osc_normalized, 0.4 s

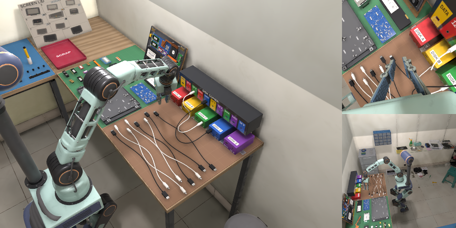R 594 163 112, 11 32 -94, 95 -32 0, 27. Base. Camera -32 -771 1082, 42 59 -69, 80 -59 -1

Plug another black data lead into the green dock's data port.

[-0.132, 0.120, -0.254, 0.006, -0.007, 0.421, 0.61, 0.000, 0.000, 0.000]
